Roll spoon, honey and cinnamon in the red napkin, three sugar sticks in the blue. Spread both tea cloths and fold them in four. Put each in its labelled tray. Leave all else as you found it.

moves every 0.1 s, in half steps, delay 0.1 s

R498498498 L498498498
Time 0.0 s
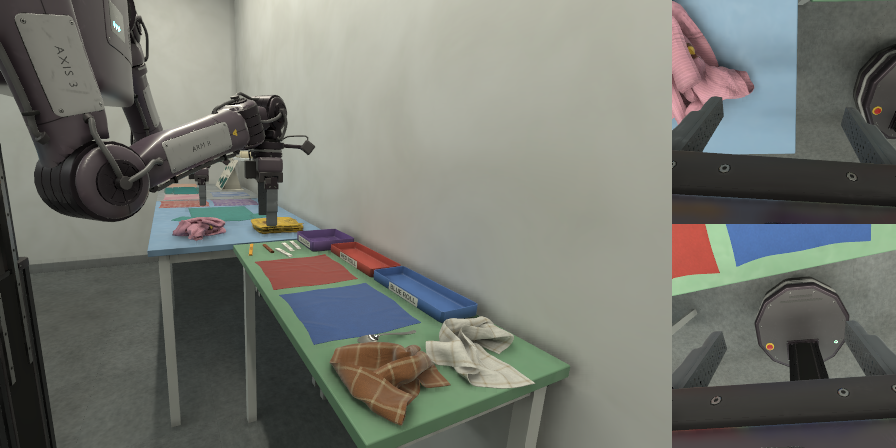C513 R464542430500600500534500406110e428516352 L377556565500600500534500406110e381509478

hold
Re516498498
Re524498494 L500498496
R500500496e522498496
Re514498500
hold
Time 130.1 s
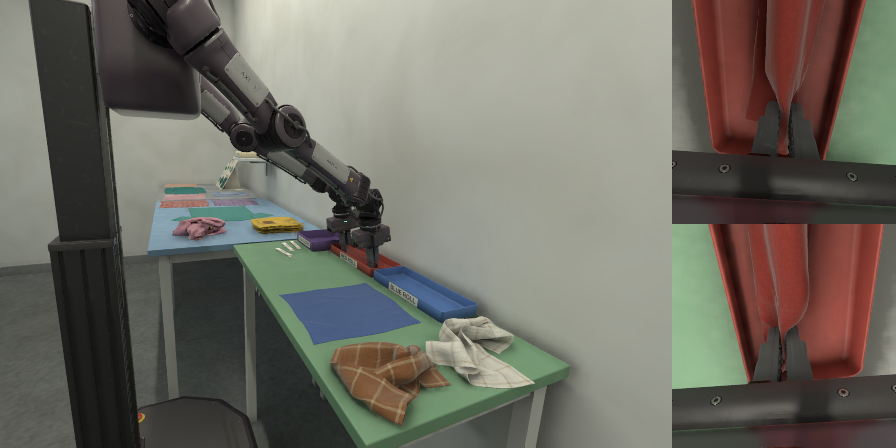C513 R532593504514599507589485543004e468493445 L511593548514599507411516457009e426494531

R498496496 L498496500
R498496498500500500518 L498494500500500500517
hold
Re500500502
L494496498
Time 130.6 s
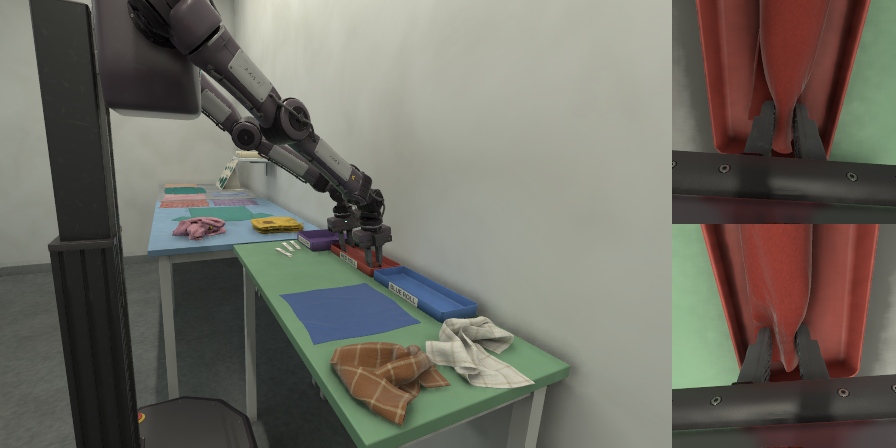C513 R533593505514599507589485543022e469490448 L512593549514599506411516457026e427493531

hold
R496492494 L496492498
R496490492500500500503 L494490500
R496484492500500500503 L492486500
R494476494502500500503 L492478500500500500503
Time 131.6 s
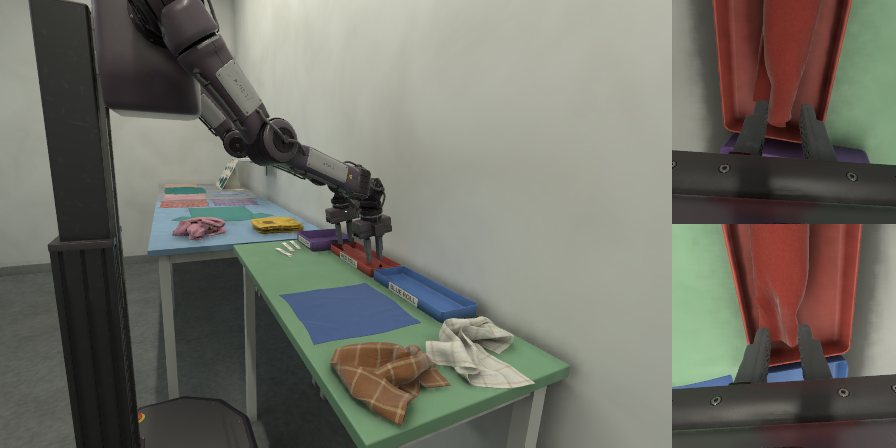C513 R532583502514599507589485543025e463502436 L509583549514599507411516457032e418500535

R484468476496500506503 L470470500498500506504
R480470464496500506500 L460470500498500506500
R474470454496500506505 L448470500496500508504
R468472444498500508500 L438470500496500508500
R468472446498500508500 L436472500496500506500
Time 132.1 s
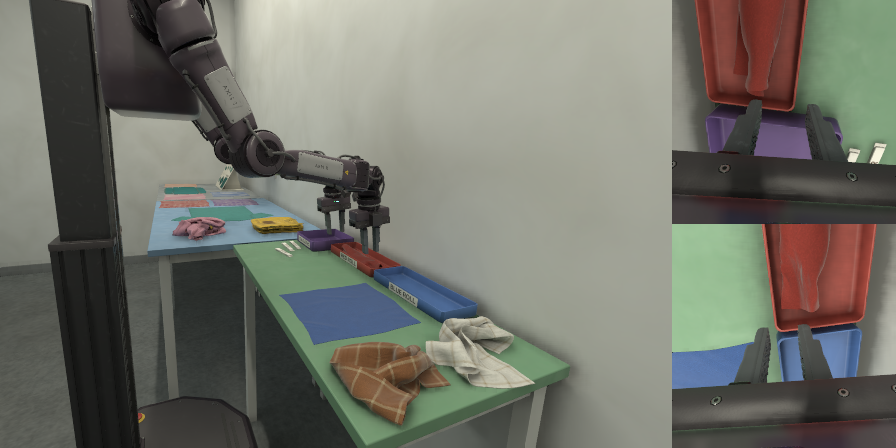C513 R526575492508600504590491544030e455509428 L498575550508600504410509456040e409506534

R480484464 L458484500498500504500
R492494488 L486494500
hold
hold
hold
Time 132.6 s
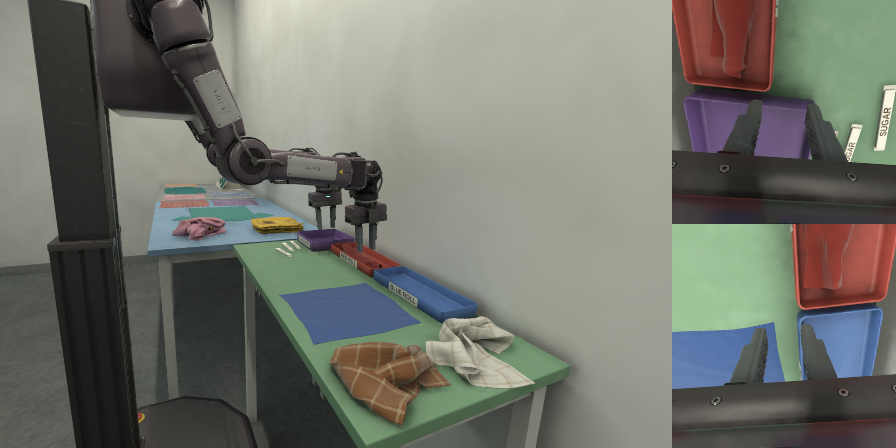C513 R524573487506600503590493544030e452511426 L493573550506600503410507456040e406508532

hold
hold
hold
hold
hold
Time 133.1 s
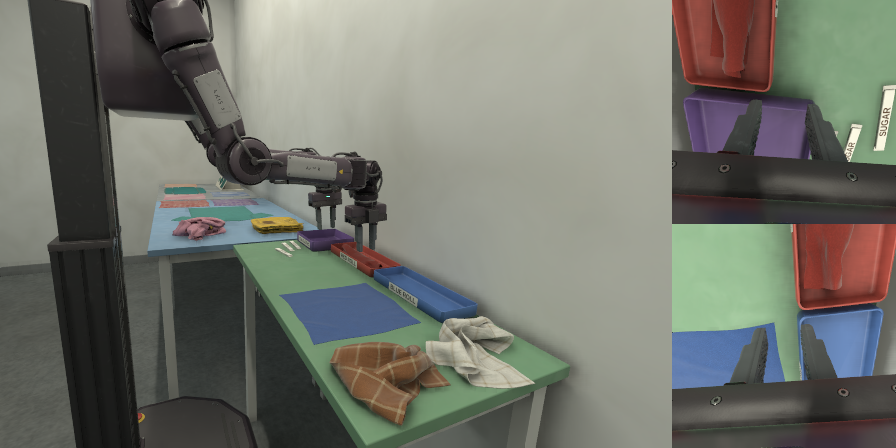C513 R523573487506600503590493544030e452511426 L492573550506600503410507456040e406508532

L498498498
L498500498
L500500498
hold
hold
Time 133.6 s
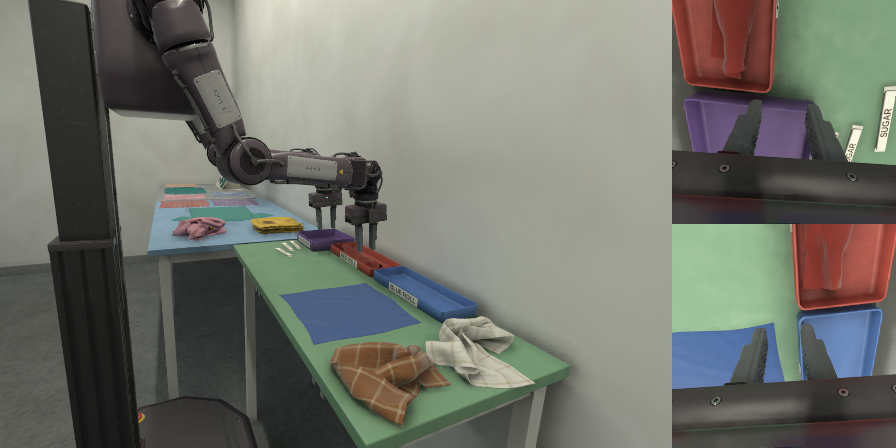C513 R523573487506600503590493544030e452511426 L493573550506600503410507456040e406508532

hold
R488494474498500502500 L474500508500500502503
R476488448 L450500518498500504506
R472488438498500504500 L444500520498500504500e472514486
R470488440 L446502520498500504509e476512488
R470490442498500504500 L450506520498500504500
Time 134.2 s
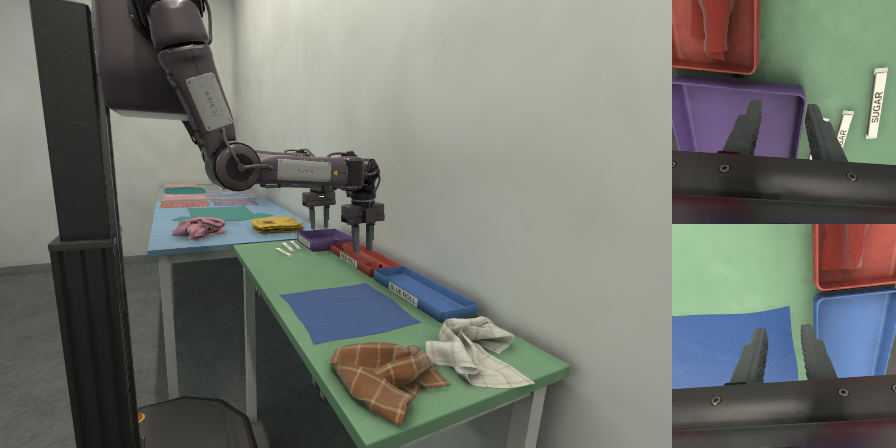C513 R519571477504600502590496544030e444515421 L483573554504600502410504456046e400511529

R470492442498500504500 L454506520498500504503
R470492442498500504500 L456506518498500504500
R468494442498500504500 L458506516498500504500
R466494444498500504500 L460508516
R466496444498500502497 L462510516500500502504
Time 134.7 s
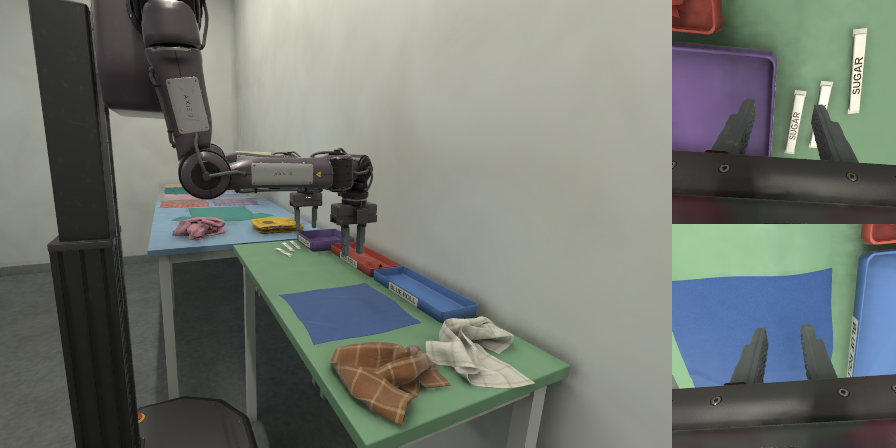C513 R511569461500600500590499544030e431517417 L471576560501600500410500456052e394514527

R466496444 L466512516
R464496444500500500495 L466516516
R462496444 L468518514500502500500
R462496444 L470520514500502500504
R460498446 L472522514
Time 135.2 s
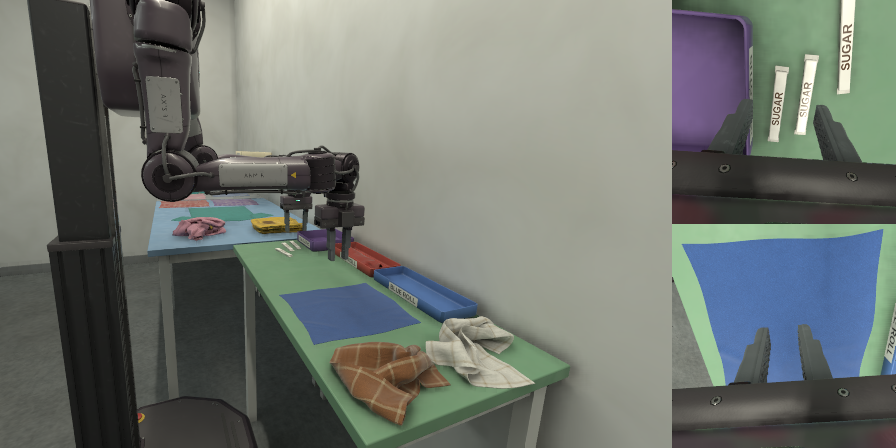C513 R501568445500600500590500544025e417518414 L462580564500600499410500457060e388515529

R462498450 L476522510
R478500468 L486514506
hold
R500500498
L500498498
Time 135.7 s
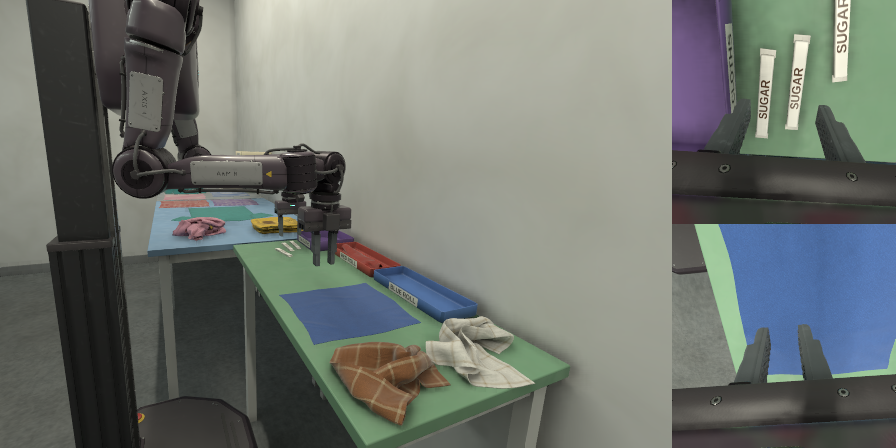C513 R495568437500600500590500544025e411517413 L458584566500600499410500457060e385514532

L498500498
L498516498
L500534500
L500536502
L498530502
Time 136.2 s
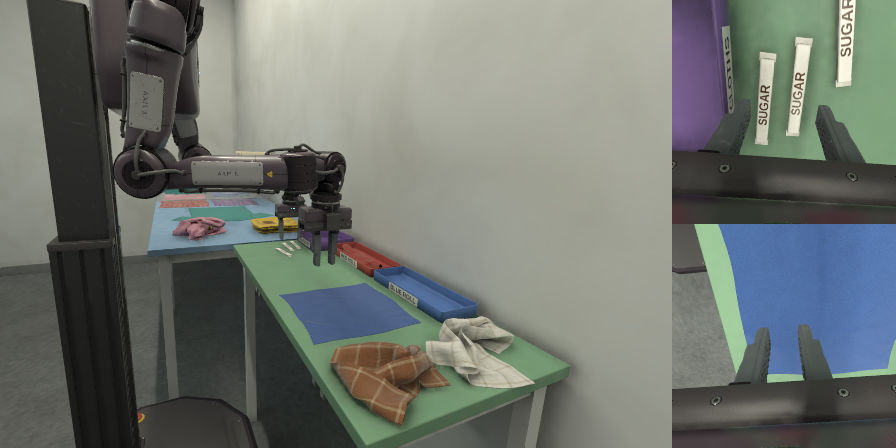C513 R495568437500600500590500544025e411517413 L458590566500600499410499457060e384513535

L498522500502502498500
L498516498
L498512498500500500500
L500508498
hold
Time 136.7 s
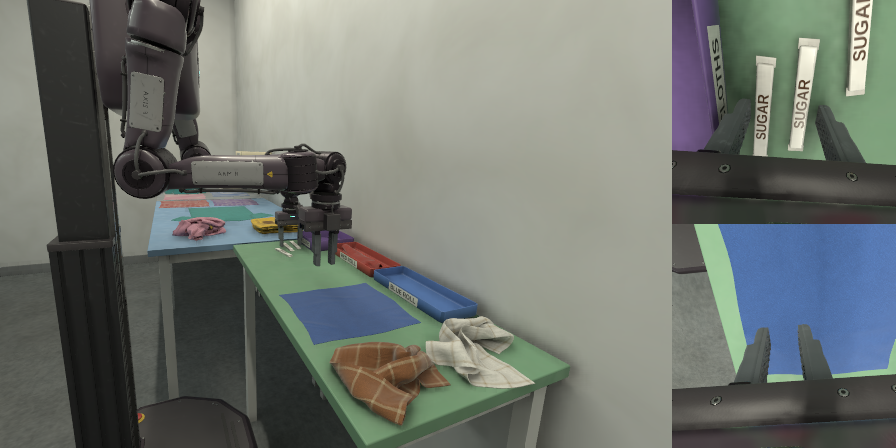C513 R495568437500600500590500544025e411517413 L458595567500600500409500458060e383513537

hold
hold
L498498498
L498498498500500500497
hold
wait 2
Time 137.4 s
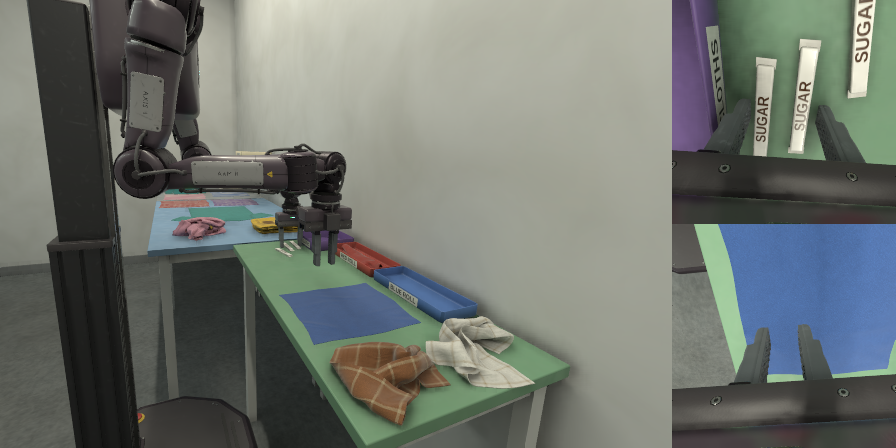C513 R495568437500600500590500544025e411517413 L458595567500600500409500458059e383513537

L498498498500500500497
hold
L498498498500500500497
hold
L500498500500500500497
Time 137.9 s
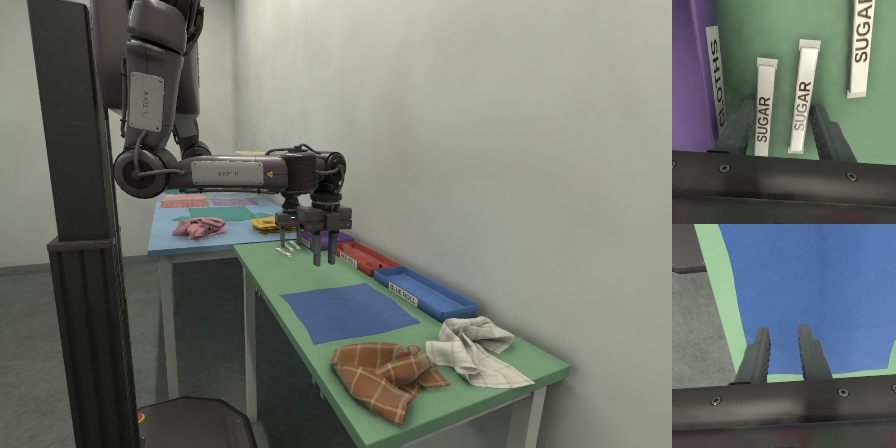C513 R495568437500600500590500544025e411517413 L458595566500600500409500458051e383513537

hold
L498498498500500498497
hold
L498498498500500500497
hold
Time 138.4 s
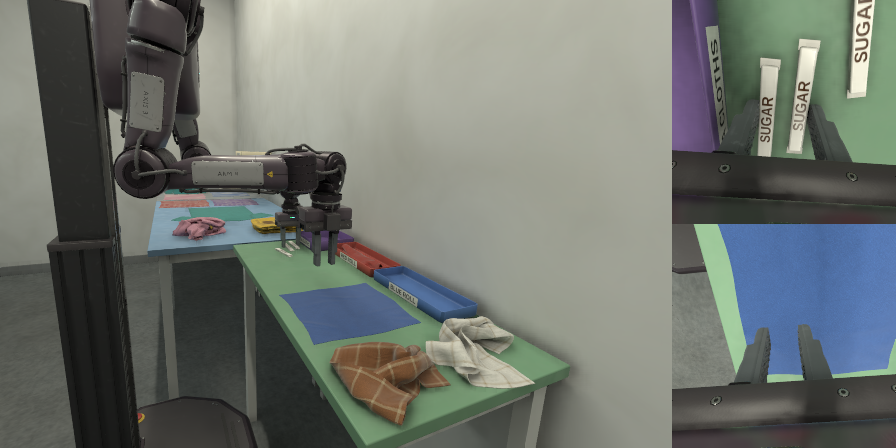C513 R495568437500600500590500544025e411517413 L458595567500600500409500458042e383513537

L500500498500500500497
hold
L498498500502500500497
hold
L498498498500500500497
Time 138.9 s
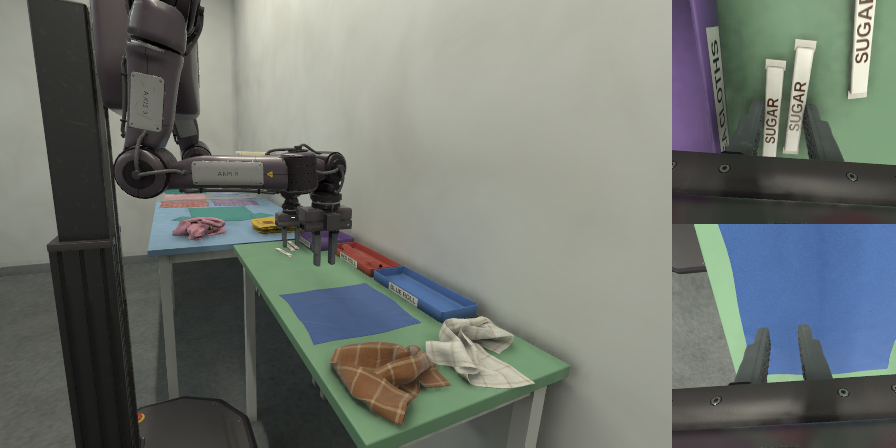C513 R495568437500600500590500544025e411517413 L458596567500600500409500458036e383513537

hold
L500498498500500500497
hold
L498498498500500500497
hold
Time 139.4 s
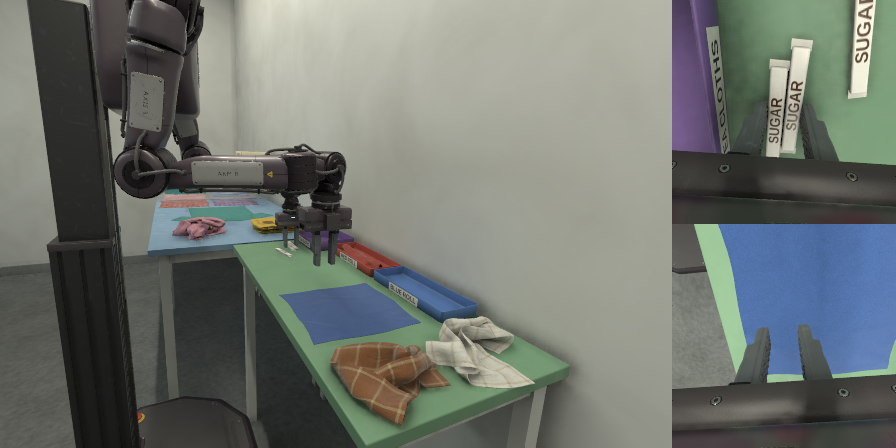C513 R495568437500600500590500544025e411517413 L458595567500600500409500458028e383513537

L498498500500500500497
hold
hold
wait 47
L500484496
L500470494
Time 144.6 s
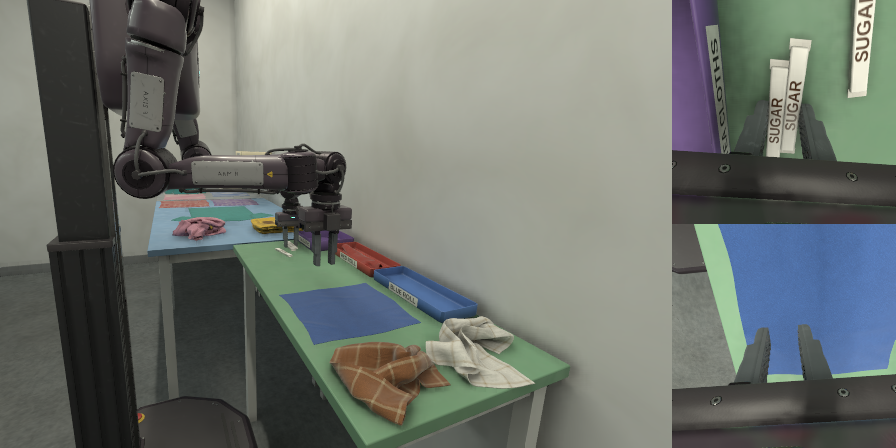C513 R495568437500600500590500544025e411517413 L458595567500600500409500458028e383513537

L500470490
L502478486
L506484476
L510490466
L518494448500498500500
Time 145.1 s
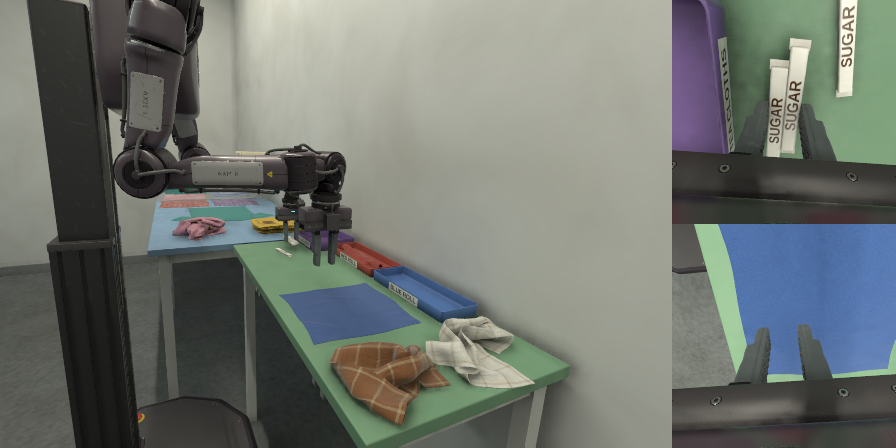C513 R495568437500600500590500544025e411517413 L460589563500600500409500458028e384514533

L522494434
L526494424
L526496420
L526496420
L522498424500498500500
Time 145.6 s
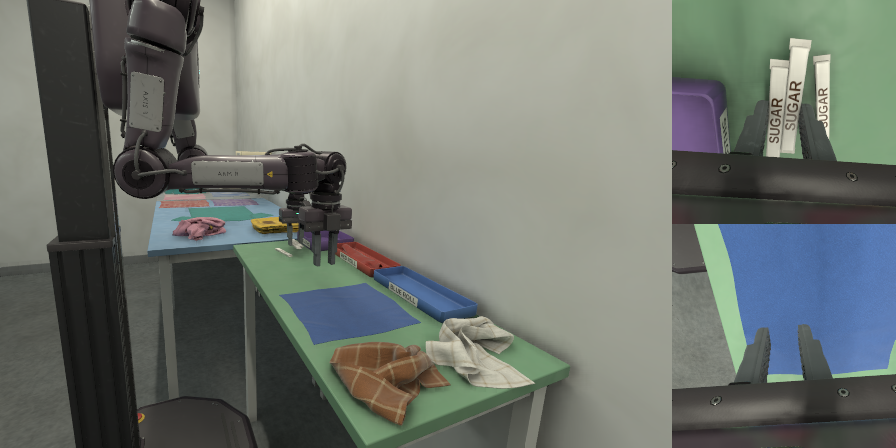C513 R495568437500600500590500544025e411517413 L467588543500600500410500457028e386516526

L518498430
L514498434
L510498436
L508498434
L504498434
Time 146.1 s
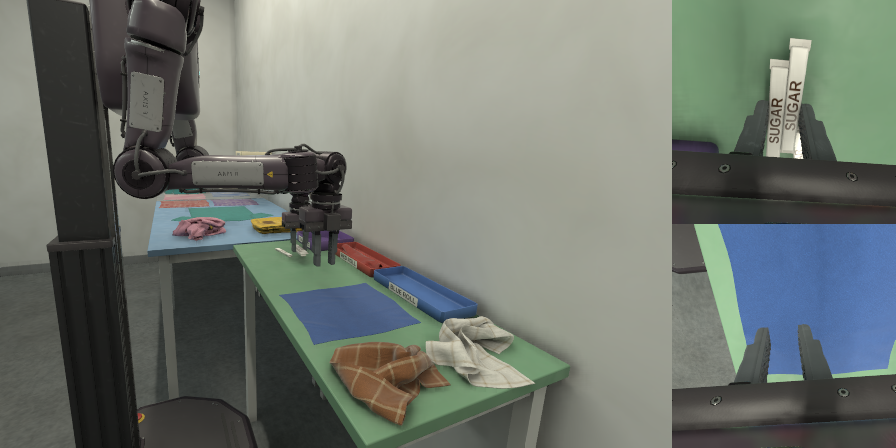C513 R495568437500600500590500544025e411517413 L471588524500600500410500456028e387516521

L502500434
L500500434
L500498438
L498498462
hold
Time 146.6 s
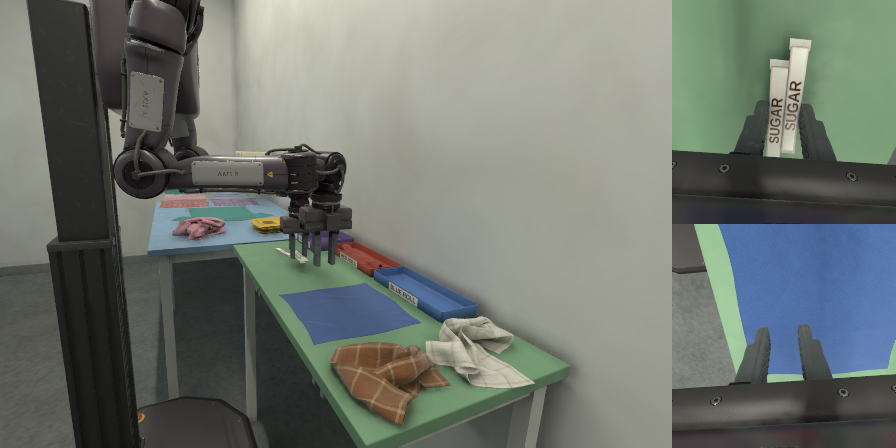C513 R495568437500600500590500544025e411517413 L472588507500600500410500456028e388517518

hold
hold
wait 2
L498500500
hold
hold
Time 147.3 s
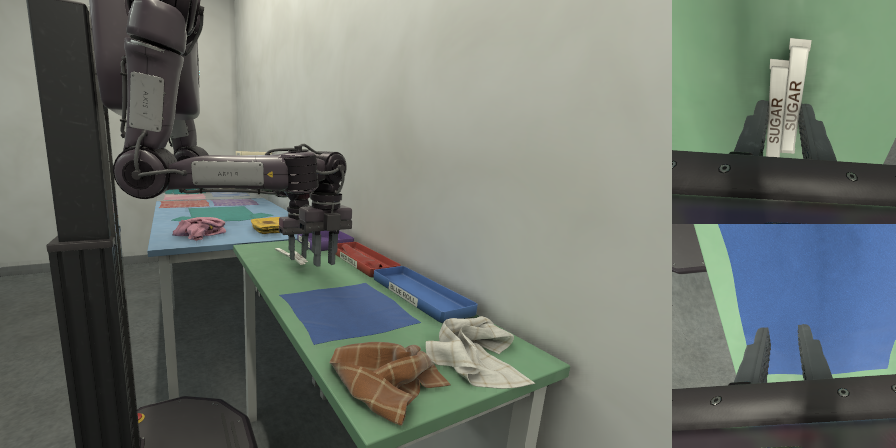C513 R495568437500600500590500544025e411517413 L472588507500600500410500456028e387517518

hold
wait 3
B500496500
B500486500
B500474500
B500463500
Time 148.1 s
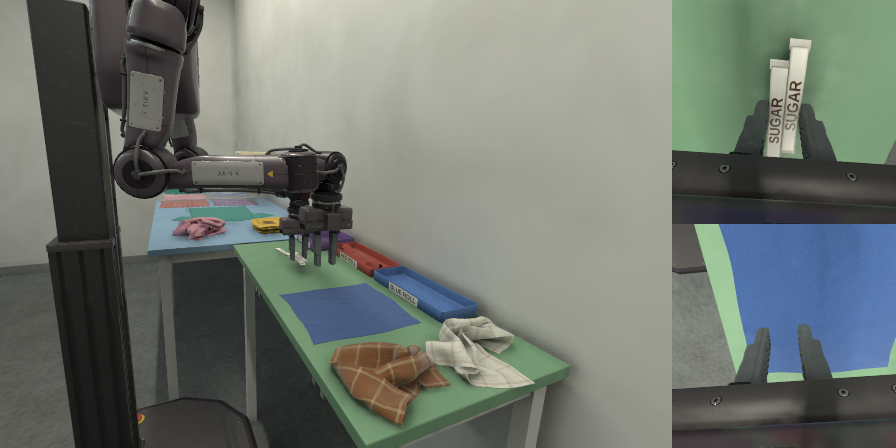C513 R496568435500600499590500544025e413517408 L473588504500600499410500456028e390517513

B500454501
B500447501
B500444500
B500445500
B500448501
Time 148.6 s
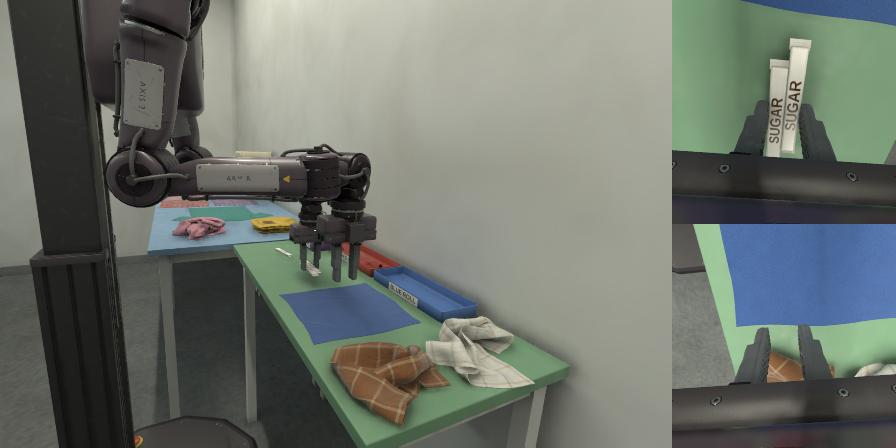C513 R509568409500600500590500544025e426517382 L486588479500600500410500456028e403517487

B500453501
B500461500
B500472500
B500483500
hold
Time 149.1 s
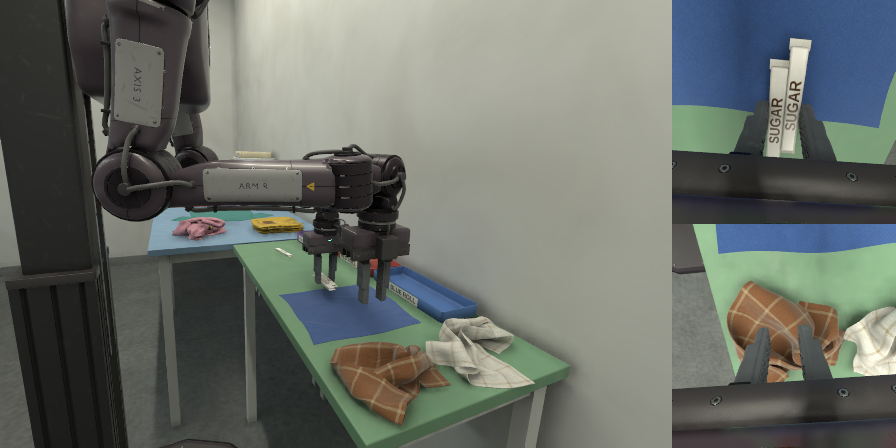C513 R519568389500600500590500544025e435517365 L496588459500600500410500456028e411517470

hold
hold
hold
hold
hold
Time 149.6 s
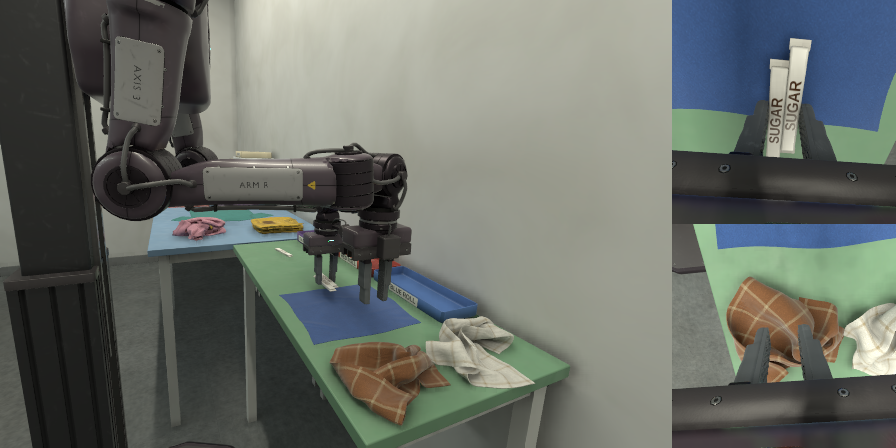C513 R519568390500600500590500544025e435517365 L495588460500600500410500455028e411517470

hold
hold
hold
hold
hold
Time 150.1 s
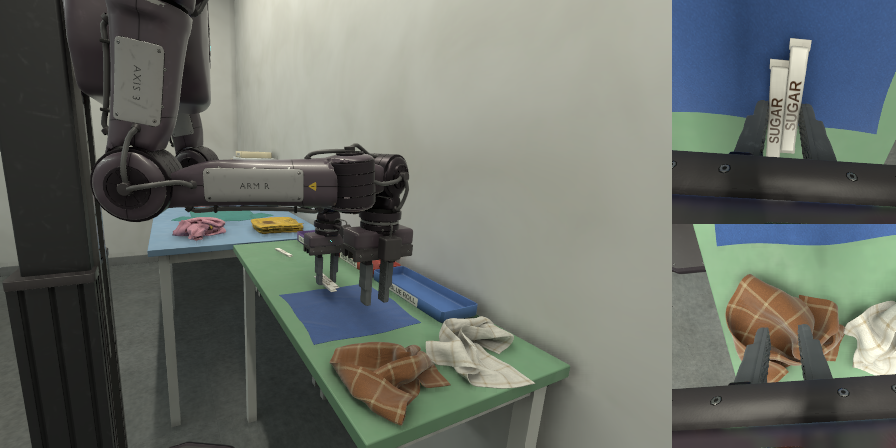C513 R519568389500600500590500544025e435517365 L496588459500600500410500456028e411517470

hold
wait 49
L506502464
L514504430
L516504422
L514504432
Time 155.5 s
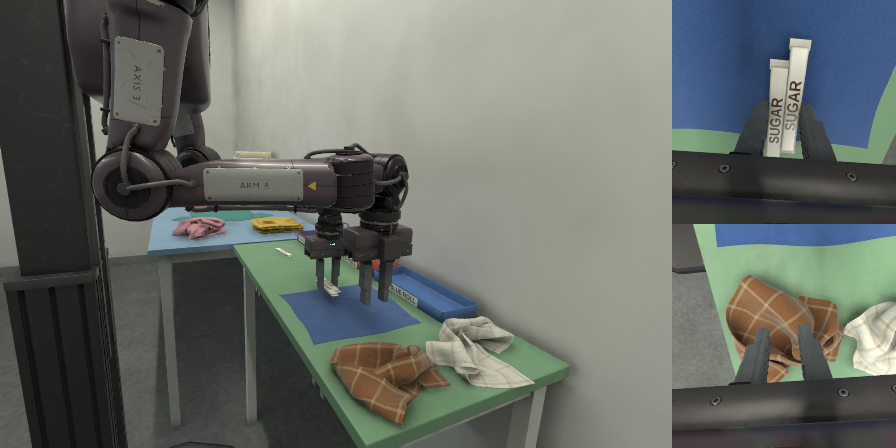C513 R519568389500600500590500544025e435517365 L498589449500600500410500456028e415516468

L510506448
L506508464
L502510476
L502508486
L500510490
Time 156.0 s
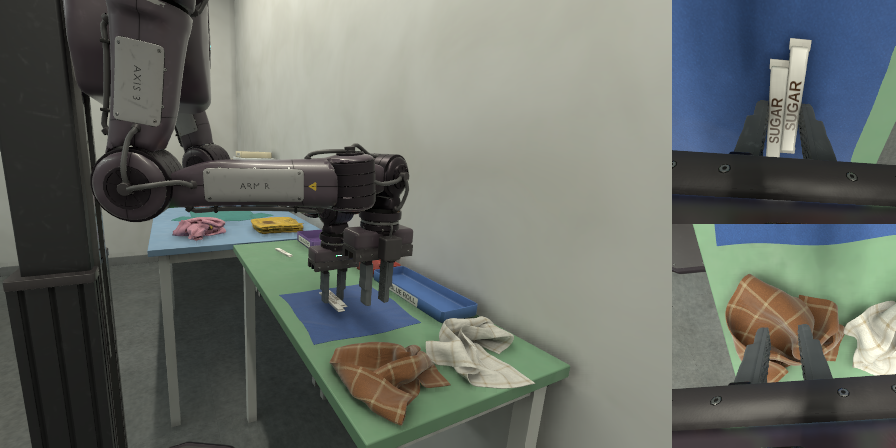C513 R519568389500600500590500544025e435517365 L501592438500600500410500456028e420515465

L500512492
L498512494
L498512498
L498508500
hold
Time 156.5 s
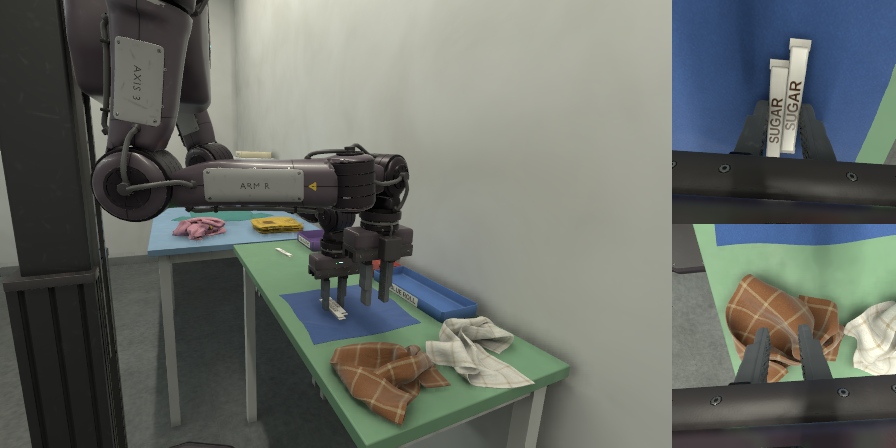C513 R519568389500600500590500544025e435517365 L501595436500600500410500456028e421514466

hold
hold
hold
hold
L498498500500500500513
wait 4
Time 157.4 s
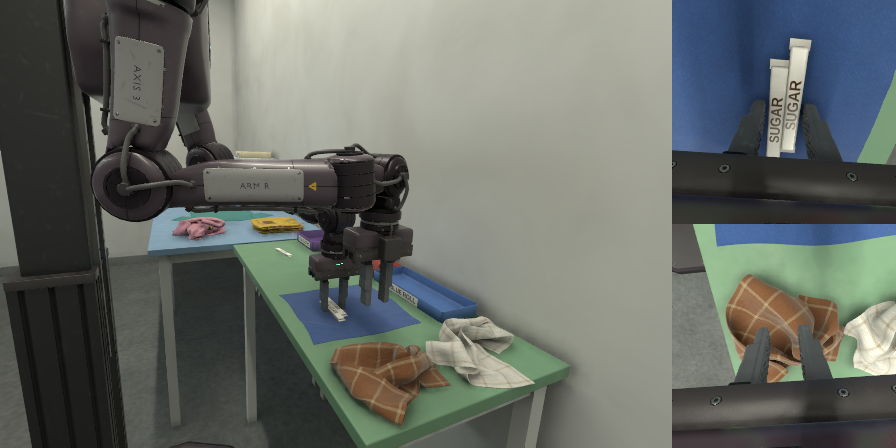C513 R519568389500600500590500544025e435517365 L501595436500600500410500456041e421514465

hold
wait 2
L498482502
L496466502
L496464504
L494470508
